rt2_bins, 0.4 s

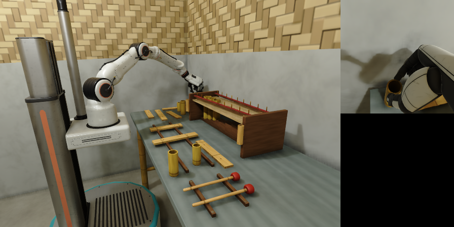R 813 451 121, 20 35 -91, 87 -49 0, 20, tips 21 37 176, 22 94 178, 9 62 90, -14 59 81, -31 59 73. Base. Camera 111 -1031 434, 28 91 -29, 95 -31 -4

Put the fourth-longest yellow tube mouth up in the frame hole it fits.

0 127 128 138 128 128 128 245 128 128 128 128 128 128 128 129 128 128 129 127 128 128 128 128 128 128
